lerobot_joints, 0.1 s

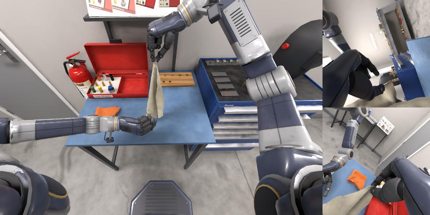R joints 17 93 -49 64 112 -90 -40, 496 21 1252, -3 26 -97, -11 96 26, 0, tips 13 41 124, 16 52 126, 6 45 63, -10 43 56, -22 42 51. L joints 60 88 -130 108 23 41 -37, 395 44 1010, 65 -72 -25, 71 69 -15, 11, tips 15 -28 125, 15 -65 125, 6 -44 75, -10 -40 66, -22 -40 59. Torso joints 617. Base. Head 0 52. Camera 110 1 1471, 61 0 -79, 0 -100 0
{"right_j1.pos": 16.9, "right_j2.pos": 92.6, "right_j3.pos": -49.4, "right_j4.pos": 64.0, "right_j5.pos": 112.0, "right_j6.pos": -90.3, "right_j7.pos": -40.4, "right_grip.pos": 0, "right_thumb_x.pos": 13.4, "right_thumb_y.pos": 40.6, "right_thumb_z.pos": 124.0, "right_index_x.pos": 16.5, "right_index_y.pos": 52.1, "right_index_z.pos": 125.6, "right_middle_x.pos": 6.3, "right_middle_y.pos": 45.2, "right_middle_z.pos": 62.6, "right_ring_x.pos": -10.1, "right_ring_y.pos": 42.8, "right_ring_z.pos": 55.8, "right_little_x.pos": -21.9, "right_little_y.pos": 41.6, "right_little_z.pos": 50.9, "left_j1.pos": 60.0, "left_j2.pos": 87.6, "left_j3.pos": -130.2, "left_j4.pos": 107.7, "left_j5.pos": 23.1, "left_j6.pos": 41.3, "left_j7.pos": -36.7, "left_grip.pos": 12, "left_thumb_x.pos": 14.5, "left_thumb_y.pos": -28.1, "left_thumb_z.pos": 124.8, "left_index_x.pos": 15.2, "left_index_y.pos": -65.0, "left_index_z.pos": 125.5, "left_middle_x.pos": 6.5, "left_middle_y.pos": -43.9, "left_middle_z.pos": 74.8, "left_ring_x.pos": -9.7, "left_ring_y.pos": -40.3, "left_ring_z.pos": 65.6, "left_little_x.pos": -21.8, "left_little_y.pos": -39.6, "left_little_z.pos": 59.0, "t1.pos": 616.7, "forward.pos": 0.0, "left.pos": 0.0, "turn_left.pos": 0.0, "pan.pos": 0.0, "tilt.pos": 51.9}

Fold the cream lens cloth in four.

{"right_j1.pos": 16.9, "right_j2.pos": 92.6, "right_j3.pos": -49.4, "right_j4.pos": 64.1, "right_j5.pos": 112.0, "right_j6.pos": -90.3, "right_j7.pos": -40.4, "right_grip.pos": 0, "right_thumb_x.pos": 16.2, "right_thumb_y.pos": 51.2, "right_thumb_z.pos": 120.4, "right_index_x.pos": 18.6, "right_index_y.pos": 40.0, "right_index_z.pos": 120.8, "right_middle_x.pos": 6.3, "right_middle_y.pos": 44.5, "right_middle_z.pos": 62.8, "right_ring_x.pos": -10.6, "right_ring_y.pos": 42.1, "right_ring_z.pos": 56.3, "right_little_x.pos": -21.4, "right_little_y.pos": 41.4, "right_little_z.pos": 51.4, "left_j1.pos": 60.1, "left_j2.pos": 87.7, "left_j3.pos": -130.3, "left_j4.pos": 107.8, "left_j5.pos": 23.0, "left_j6.pos": 41.4, "left_j7.pos": -36.7, "left_grip.pos": 12, "left_thumb_x.pos": 14.6, "left_thumb_y.pos": -27.8, "left_thumb_z.pos": 124.8, "left_index_x.pos": 14.5, "left_index_y.pos": -64.9, "left_index_z.pos": 125.6, "left_middle_x.pos": 6.4, "left_middle_y.pos": -43.8, "left_middle_z.pos": 74.7, "left_ring_x.pos": -9.7, "left_ring_y.pos": -40.4, "left_ring_z.pos": 65.3, "left_little_x.pos": -21.4, "left_little_y.pos": -39.6, "left_little_z.pos": 58.6, "t1.pos": 616.7, "forward.pos": 0.0, "left.pos": 0.0, "turn_left.pos": 0.0, "pan.pos": -0.1, "tilt.pos": 51.9}
